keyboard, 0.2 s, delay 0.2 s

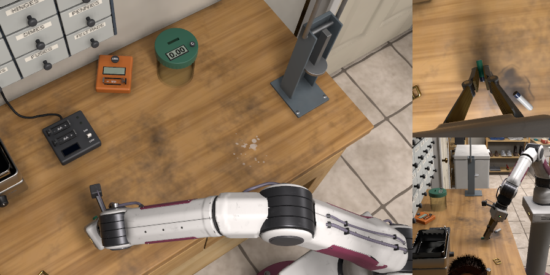R -166 1288 385, -24 92 30, 77 0 63, 12. Camera 1319, 7 89 44, 100 -8 0

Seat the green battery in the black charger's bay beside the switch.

> a12 r18 w27 i1 q10 x4
